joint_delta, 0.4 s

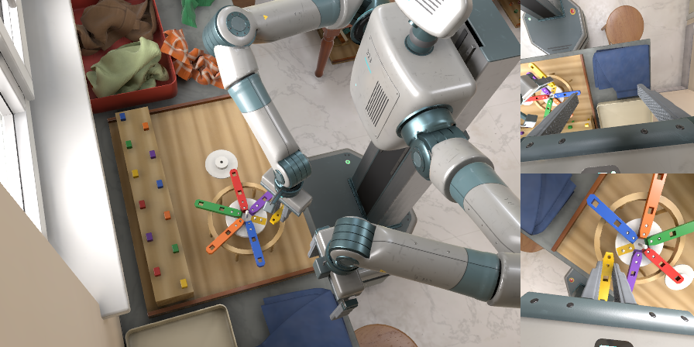R joints 105 -11 -109 103 -79 65 78, 408 178 140, 0 0 -100, 51 -86 0, 21. L joints -5 120 15 121 121 -82 34, 417 442 366, 0 0 -100, 0 100 0, 128. Torso joints 655. Base. Camera 717 677 1465, -20 -42 -89, -95 29 7

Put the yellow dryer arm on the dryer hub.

R521501459471530461888479 L500500500501500500500500 B500500500
